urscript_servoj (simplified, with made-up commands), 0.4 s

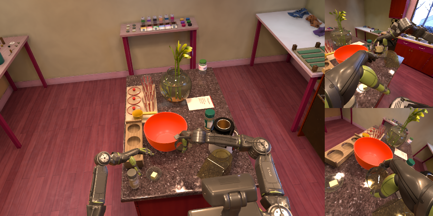R joints 102 11 -83 87 65 -78 84, 543 88 1149, 4 26 -97, 100 0 4, 69, tips 15 7 124, 24 91 126, 6 90 126, -10 43 56, -22 42 51. L joints 64 76 -38 92 139 -81 -4, 404 295 1211, -31 -66 -69, -79 59 -20, 96, tips 15 12 123, 21 -106 124, 4 -106 125, -13 -107 122, -28 -104 102. Torso joints 452. Base. Camera -377 233 2267, 75 -4 -66, -12 -99 -7
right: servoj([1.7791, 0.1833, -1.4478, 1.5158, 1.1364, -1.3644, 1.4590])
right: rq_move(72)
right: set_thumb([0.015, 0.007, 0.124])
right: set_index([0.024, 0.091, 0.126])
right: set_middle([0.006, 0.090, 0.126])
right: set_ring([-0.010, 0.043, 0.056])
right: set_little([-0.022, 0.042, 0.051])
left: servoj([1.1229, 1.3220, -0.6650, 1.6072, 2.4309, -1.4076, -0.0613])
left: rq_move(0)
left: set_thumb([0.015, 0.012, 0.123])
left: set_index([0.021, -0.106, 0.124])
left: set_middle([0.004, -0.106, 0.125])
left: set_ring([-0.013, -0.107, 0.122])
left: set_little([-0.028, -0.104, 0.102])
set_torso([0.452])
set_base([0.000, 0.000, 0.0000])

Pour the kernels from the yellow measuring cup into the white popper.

right: servoj([1.6338, 0.1357, -1.5098, 1.5671, 0.9826, -1.3049, 1.6992])
right: rq_move(111)
right: set_thumb([0.016, 0.026, 0.123])
right: set_index([0.023, 0.081, 0.126])
right: set_middle([0.006, 0.081, 0.125])
right: set_little([-0.021, 0.041, 0.051])
left: servoj([1.1250, 1.3203, -0.6653, 1.6075, 2.4290, -1.4083, -0.0579])
set_base([0.000, 0.000, 0.0001])
